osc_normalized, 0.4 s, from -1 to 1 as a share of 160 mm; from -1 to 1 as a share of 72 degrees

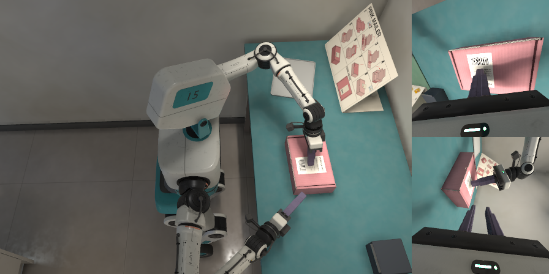R 435 -195 1046, 70 69 -17, 16 8 98, 30. L 515 -19 973, 10 -34 -94, -2 94 -34, 0. Base. Camera 149 -613 2329, -4 47 -88, 100 -1 -5

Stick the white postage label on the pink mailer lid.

[0.000, 0.000, 0.000, 0.000, 0.000, 0.000, 0.53, -0.188, -0.010, -0.041, 0.000, 0.000, 0.000, 1.00, 0.000, 0.000, 0.000]
